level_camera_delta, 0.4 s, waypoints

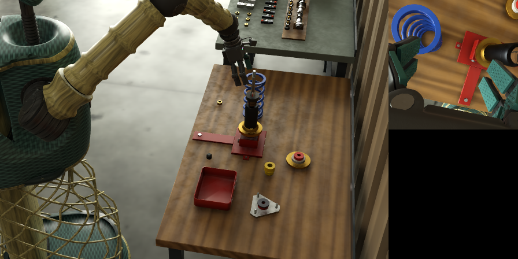R 188 1255 1891, 32 94 -7, -19 0 -98, 98. Base. Camera 1490, 0 63 78, 100 0 0

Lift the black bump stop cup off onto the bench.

R462488432492514471476
